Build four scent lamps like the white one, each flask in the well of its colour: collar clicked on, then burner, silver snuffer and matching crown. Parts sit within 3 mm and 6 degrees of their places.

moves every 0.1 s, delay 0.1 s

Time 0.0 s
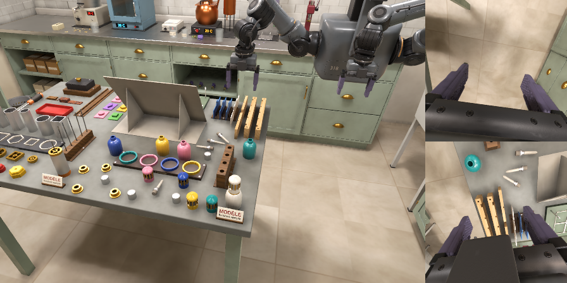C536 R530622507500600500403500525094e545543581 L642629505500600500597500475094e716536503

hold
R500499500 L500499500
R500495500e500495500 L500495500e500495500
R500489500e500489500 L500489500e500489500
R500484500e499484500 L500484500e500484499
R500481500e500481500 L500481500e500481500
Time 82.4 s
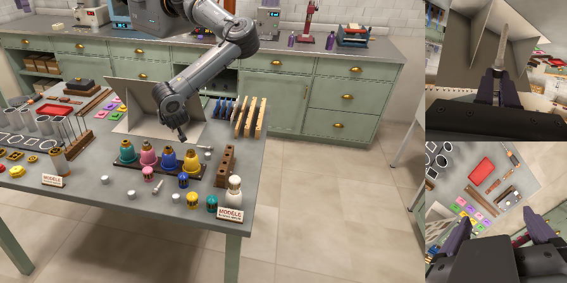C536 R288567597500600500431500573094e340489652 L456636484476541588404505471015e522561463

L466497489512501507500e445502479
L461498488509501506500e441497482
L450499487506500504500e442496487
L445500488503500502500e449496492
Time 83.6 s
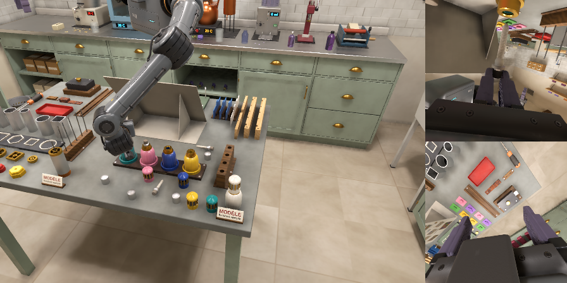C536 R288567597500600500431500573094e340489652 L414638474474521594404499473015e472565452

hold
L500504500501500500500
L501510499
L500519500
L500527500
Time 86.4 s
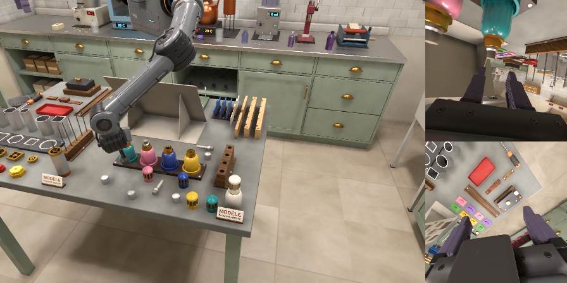C536 R288568597500600500431500573094e340489652 L411650468477552582404500473044e473566452

L481516463465500490500
L482528463465500491500
L485539464465500491500
L487545470466500491500
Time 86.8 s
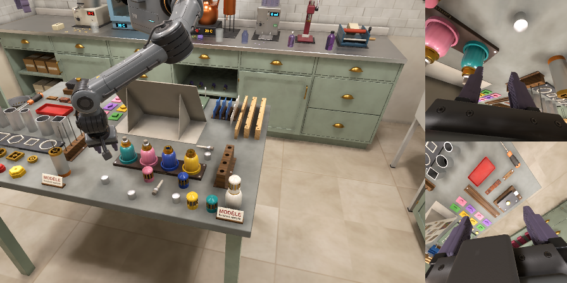C536 R288567597500600500431500573094e340489652 L403659452488589543404500474046e472560451

L490544475468500491500
L495534483476500493500
L497520489485500496500
L500510494492500498500
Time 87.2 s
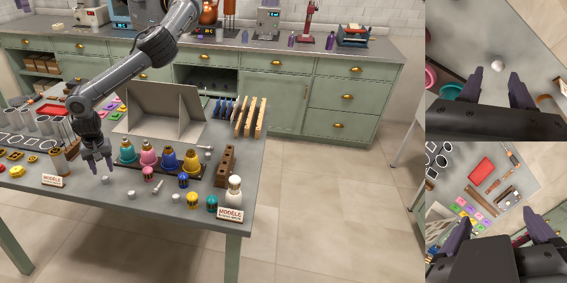C536 R288567597500600500431500573094e340489652 L399675443499600504404500473046e461564453

L499504499
hold
hold
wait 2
L501507500
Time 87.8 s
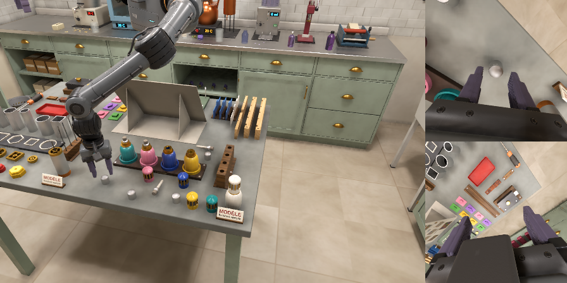C536 R288567597500600500431500573094e340489652 L399677442500600500404500473046e459565454

L501513501
L500518501
L499519500500500500480
L500515500
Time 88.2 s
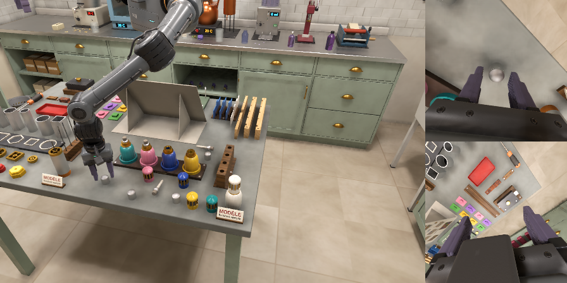C536 R288567597500600500431500573094e340489652 L399682442500600500404500473046e457569455

L501509500
hold
hold
L500500500
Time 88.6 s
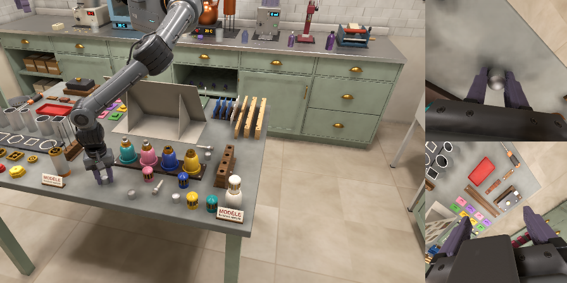C536 R288567597500600500431500573094e340489652 L399686442500600500404500473028e456571456

hold
L500500500500500500496
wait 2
L500496500e500495499
L500491500e500492497
L499483500
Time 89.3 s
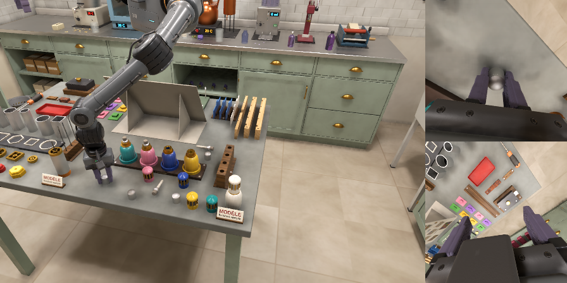C536 R288567597500600500431500573094e340489652 L399685442500600500404500473028e456571456

L501476501
L501467502
L503460507500501500500
L508456517500504500500
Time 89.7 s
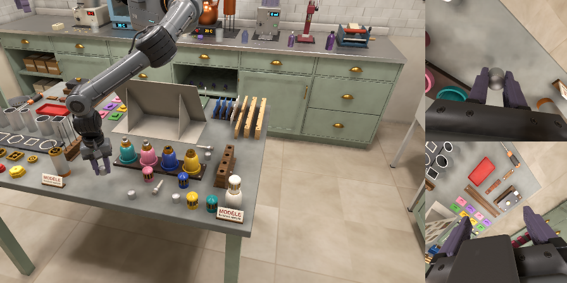C536 R288567597500600500431500573094e340489652 L399673443500600500404500474028e460564454

L514456528501507499500
L519463538501510499500e523477495
L522471544501511500500
L522479544501511500500
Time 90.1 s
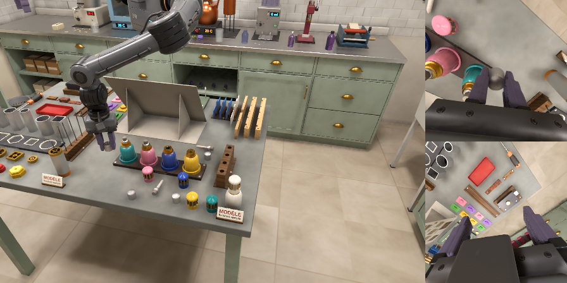C536 R288567597500600500431500573094e340489652 L406655457500600500401500486028e470554451

L520486540500510499500
L514493529500507499500
L508498518501504500500
L504500508
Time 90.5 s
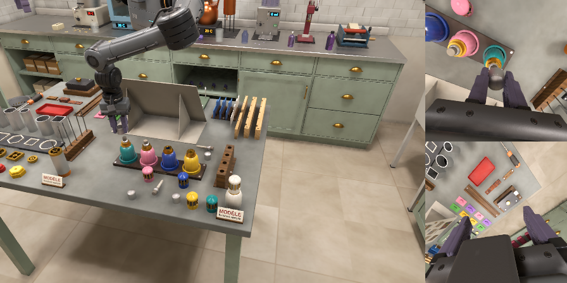C536 R288567597500600500431500573094e340489652 L414649472500600500400500498028e477551450

hold
hold
hold
L500505500
L500511500
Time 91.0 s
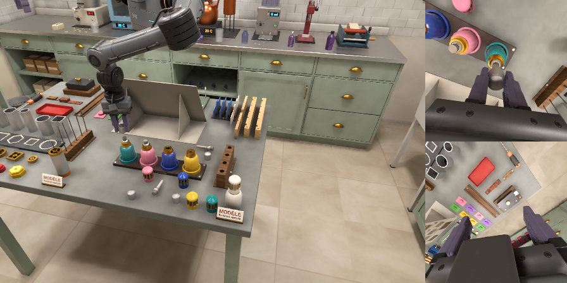C536 R288567597500600500431500573094e340489652 L414649473500600500400500499028e477551450

L500518500
L500523500
L501520500e495508501
L500513500499500500514e496502500
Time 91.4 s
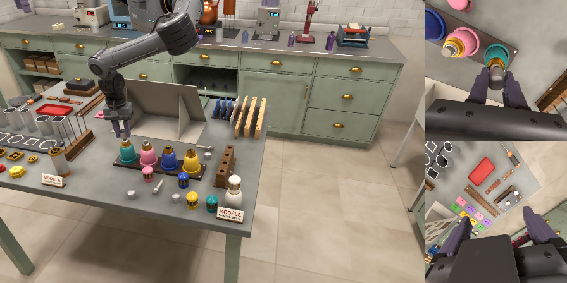C536 R288567597500600500431500573094e340489652 L414657473500600500400500499028e476555450

L499507499
L500504500
hold
L500500500
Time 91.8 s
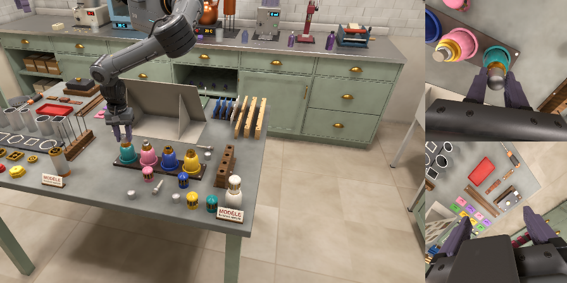C536 R288567597500600500431500573094e340489652 L414661473500600500400500499039e474556450

hold
hold
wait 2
L500495500
L500489500
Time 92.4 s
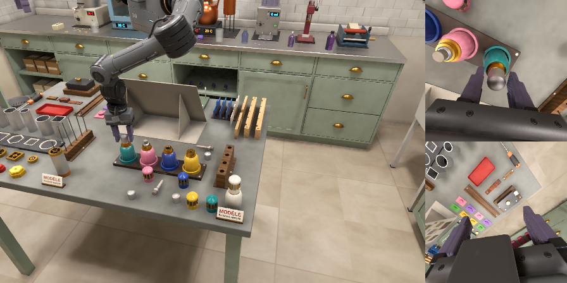C536 R288567597500600500431500573094e340489652 L414661473500600500400500499042e474556450

L500482499
L501477497501499500504
L503481489500496500500
L506490480500492500500
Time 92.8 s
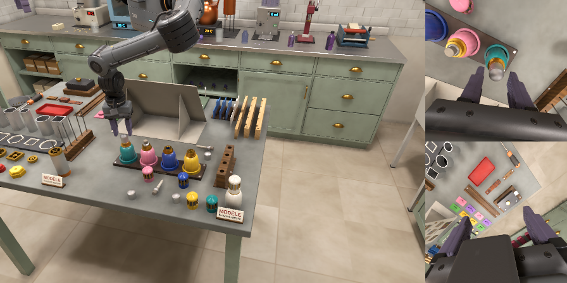C536 R288567597500600500431500573094e340489652 L415652472500600500400500498042e477553450

L509501467500487500500
L512511455500482500500
L514520450500477500500
L514527451500474500500e507509501
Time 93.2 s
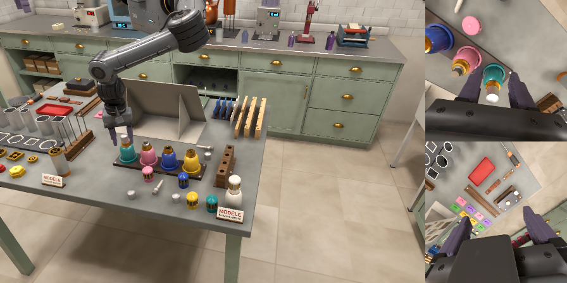C536 R288567597500600500431500573094e340489652 L419654455500600500403500474046e484552450

L513532453500475500500
L512534454500477500500
L512533456499480500500
L511529460499484500500
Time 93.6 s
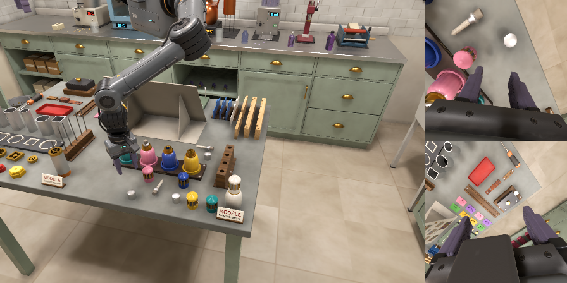C536 R288567597500600500431500573094e340489652 L425669434500600501420501441046e485558451

L508520470500489500500
L504512482499493500500
L502506491499496500500
hold
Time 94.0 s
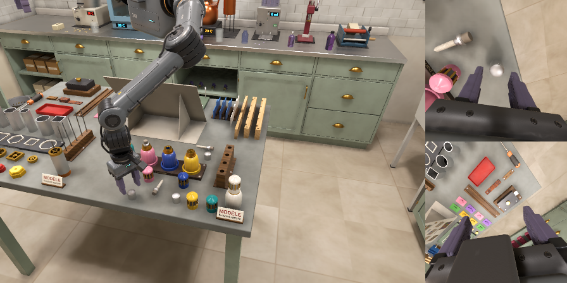C536 R288567597500600500431500573094e340489652 L428677423501600500430501429046e481564451

hold
hold
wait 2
L500506501
L499513501
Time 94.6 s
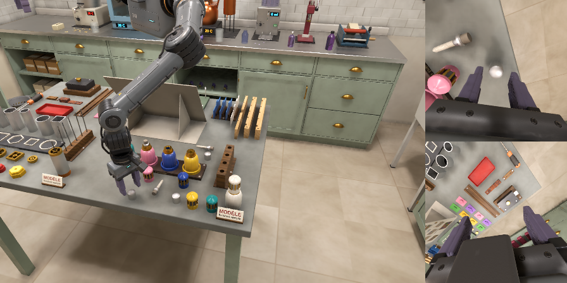C536 R288567597500600500431500573094e340489652 L428677422500600500430500428046e481564451

L499518501
L500519500500500501479
L500514500
L501508500
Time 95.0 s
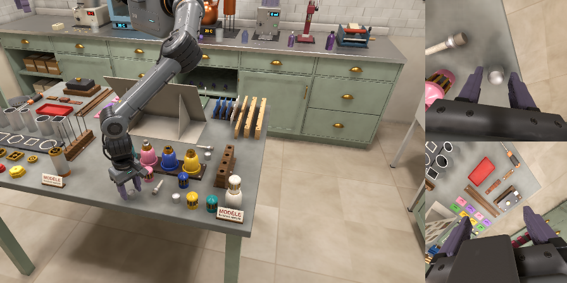C536 R288567597500600500431500573094e340489652 L428684423500600500430500429046e478568452

L500503500
L500501500
hold
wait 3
L500497500
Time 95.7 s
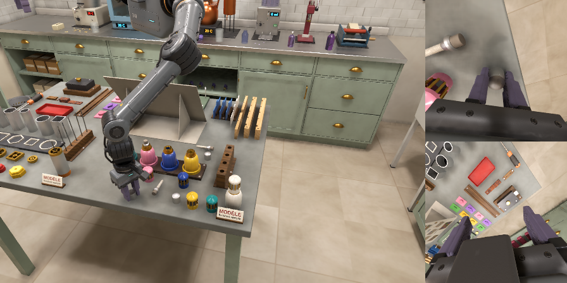C536 R288567597500600500431500573094e340489652 L428686423500600500430500428028e477569453

L500491500
L500482501e505486496
L501473504500501499500
L502464513500502499500
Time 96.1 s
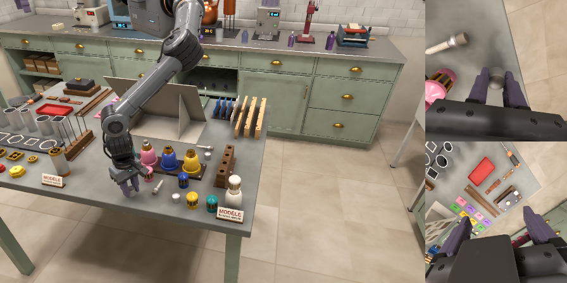C536 R288568597500600500431500573094e340489652 L428680423500600500430500429028e479566452

L504457524500504500500
L506457536500506500500
L508460545500507500500
L509465551501509500500
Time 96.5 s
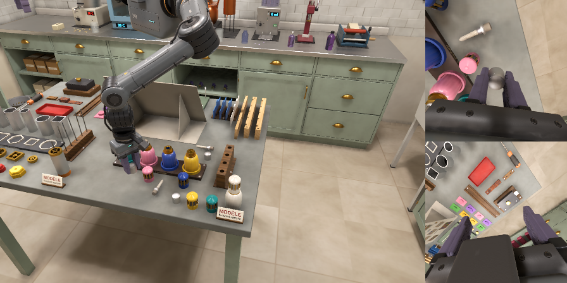C536 R288567597500600500431500573094e340489652 L430662436500600499425500434028e490557451

L510472553501510499500
L509480553501510499500
L508486549501508500500e507495502
L507493536501505500500
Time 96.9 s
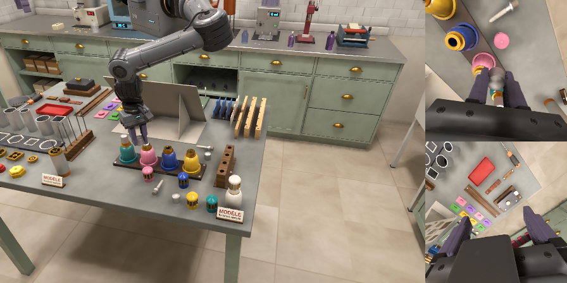C536 R288567597500600500431500573094e340489652 L434650459500600500416500445028e501553453

L504498522501503500500
L501501511500502500500
L500501503500501500500
L500500500
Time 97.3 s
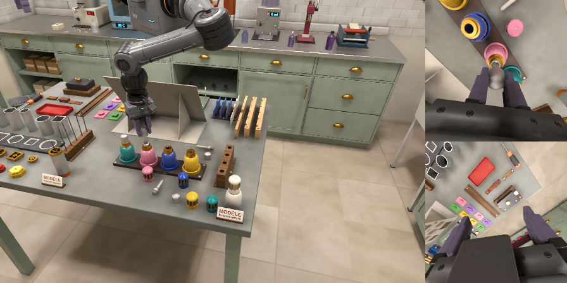C536 R288567597500600500431500573094e340489652 L436649467500600499414500449028e502552453

hold
L500501500
L500505499
L501510499501500500500
L501517500
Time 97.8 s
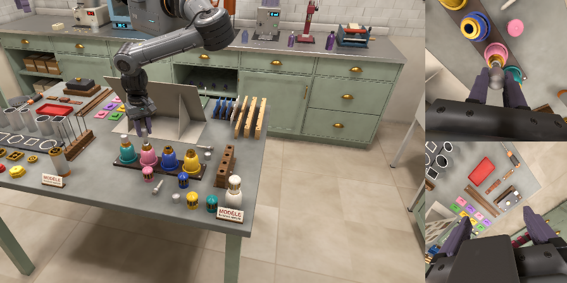C536 R288567597500600500431500573094e340489652 L436650467500600500414500449028e502552453

L501523501
L500520500
L499513500500500500514
L500507500
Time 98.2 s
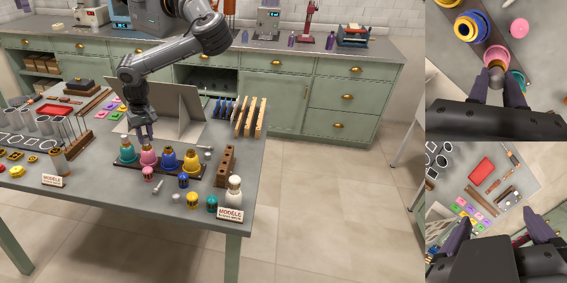C536 R288567597500600500431500573094e340489652 L436659467500600501414501449028e500556453

L500504500
hold
hold
hold
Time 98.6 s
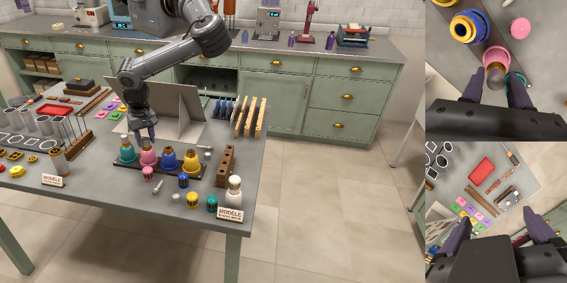C536 R288567597500600500431500573094e340489652 L436661467500600501414501449042e499557453

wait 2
L500492500
L500483500500499500500
L500477498500496500500
L501477496501490500490
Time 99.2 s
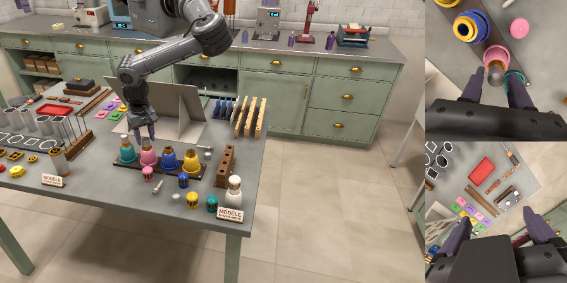C536 R288567597500600500431500573094e340489652 L436657467500600501414500449042e500555453

L502485493502481499500e504492501
L503494490504472498500e501494500
L503499485504467497500
L505500481504465496500
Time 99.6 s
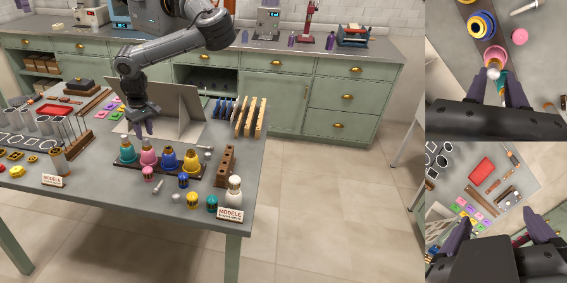C536 R288567597500600500431500573094e340489652 L437650464501600504432503427032e503552454

L505500477504464496500
L506500472503464496500
L508500467503464495500
L509500464503464494500
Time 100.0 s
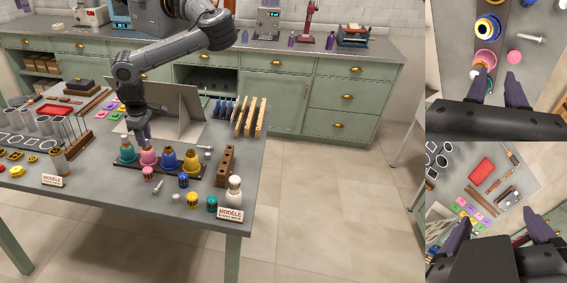C536 R288567597500600500431500573094e340489651 L439650454503599511481511402032e504553454

L508500462503465494500
L508500462503465493500e486495496
L508502466503465492500e481494494
L506506469502465492500e480499495
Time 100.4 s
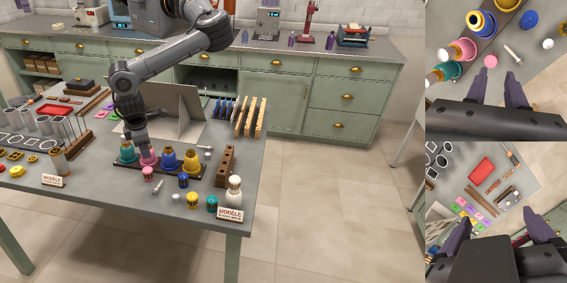C536 R288567597500600500431500573094e340489652 L443650437504598518537516408032e500552453

L506521474502465491500
L505534478502465490500
L504545484502467490500
L504548487501470491500
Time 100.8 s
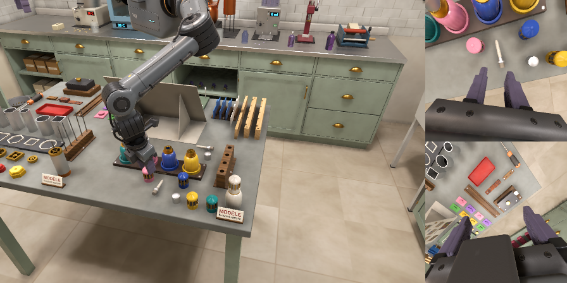C536 R288568597500600500431500573094e340489652 L446659425506597525581510442032e489556451

L503538492500477493500
L501524495500486495500
L500511496500493498500
hold
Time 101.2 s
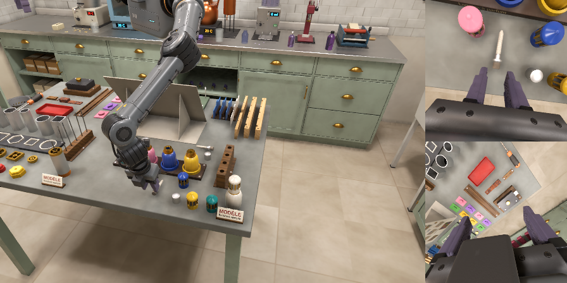C536 R288567597500600500431500573094e340489652 L447676421507595530597501474032e476569452

hold
hold
hold
hold
L500504501500501500500
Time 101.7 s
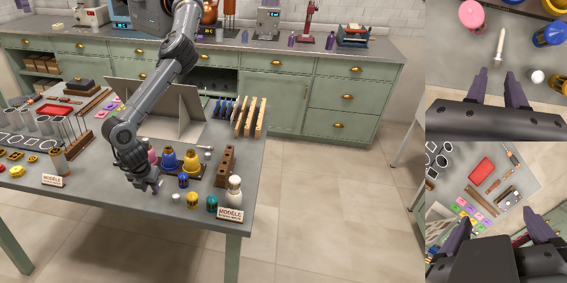C536 R288567597500600500431500573094e340489652 L447676421507595530597500476032e475569453

L500509502500502500500
L501515505
L502519506
L501517505
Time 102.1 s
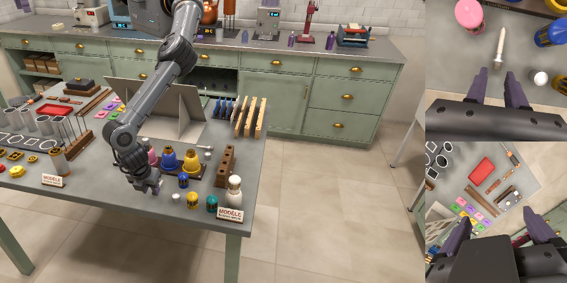C536 R288567597500600500431500573094e340489652 L447680422507595530597500475032e474571453

L500511504499500500478
L500506501
hold
hold
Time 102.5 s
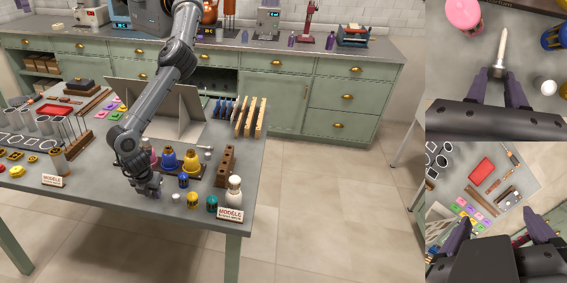C536 R288567597500600500431500573094e340489652 L447686424507595529597500475032e474575454

L501500500
hold
hold
hold
